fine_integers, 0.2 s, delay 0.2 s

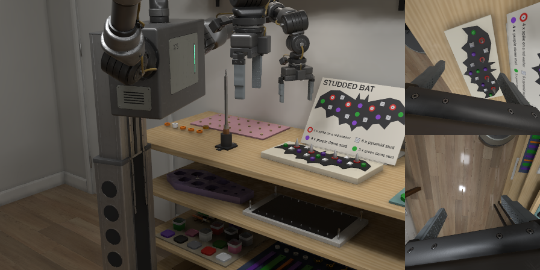R 476 -417 450, 0 0 -100, 0 100 0, 110. L 405 415 240, 0 0 -100, 80 61 0, 106. Base. Camera 804 -1465 679, -37 88 -29, 92 38 -2
47649,-41651,45034,11,31414,-1,11000,40545,41529,24031,13927,28101,-6,10581,0,0,0

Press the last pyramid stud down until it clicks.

47692,-41618,45015,10,31415,-4,11000,40632,41528,24023,14043,28145,35,10981,4,6,-2
